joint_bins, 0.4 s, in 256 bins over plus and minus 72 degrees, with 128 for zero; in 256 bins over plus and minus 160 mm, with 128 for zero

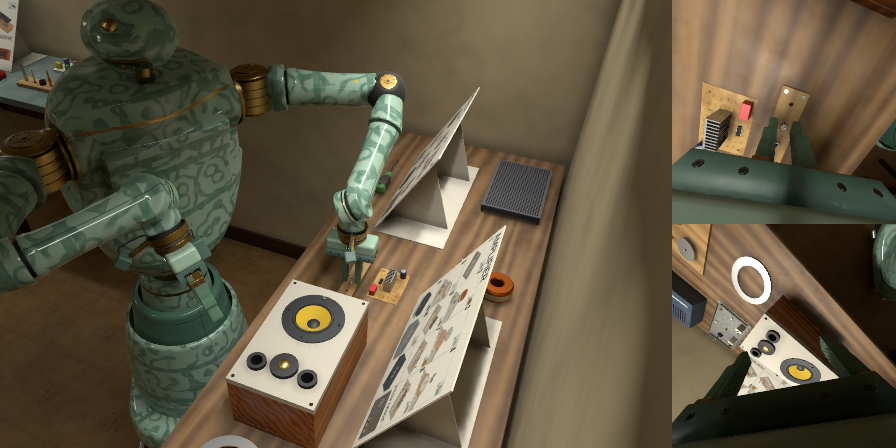R joints 99 43 -81 129 -142 106 151, 465 -124 239, 40 13 -91, -91 19 -37, 96. L joints 105 53 -126 116 -123 70 -12, 421 263 32, 1 0 -100, -85 -52 -1, 18. Torso joints 272. Base. Camera 1134 -411 963, -59 52 -62, 66 76 0

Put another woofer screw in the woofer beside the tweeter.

128 128 128 128 128 128 128 223 128 128 128 128 128 128 128 1 128 128 128 128
